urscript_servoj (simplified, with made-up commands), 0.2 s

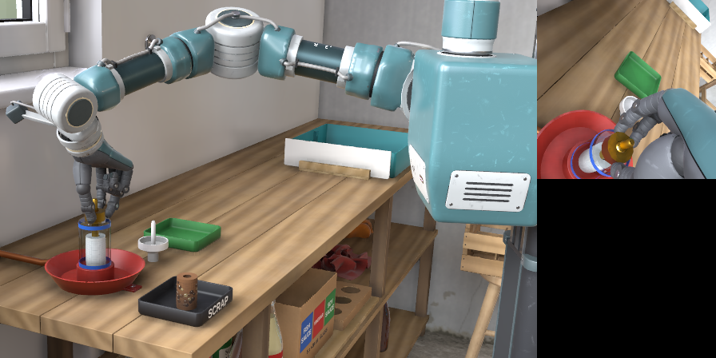R joints 101 13 -116 65 95 -108 156, 600 -119 123, 1 -1 -100, -33 -94 0, 25, tips 13 28 123, 26 70 126, 5 66 124, -10 42 57, -22 41 51. Torso joints 623. Base. Camera 307 1106 502, 1 -97 -25, -100 -2 4
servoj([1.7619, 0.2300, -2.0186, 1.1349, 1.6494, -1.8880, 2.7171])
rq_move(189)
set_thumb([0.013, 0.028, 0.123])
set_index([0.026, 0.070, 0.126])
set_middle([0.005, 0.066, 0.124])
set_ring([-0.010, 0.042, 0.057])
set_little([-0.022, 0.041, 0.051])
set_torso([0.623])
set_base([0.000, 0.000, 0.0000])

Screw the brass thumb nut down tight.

servoj([1.7603, 0.2317, -2.0178, 1.1301, 1.6502, -1.8855, 2.7182])
rq_move(172)
set_thumb([0.010, 0.025, 0.123])
set_index([0.025, 0.069, 0.125])
set_middle([0.006, 0.076, 0.126])
set_ring([-0.009, 0.041, 0.056])
set_little([-0.021, 0.040, 0.052])
set_base([0.000, 0.000, -0.0006])
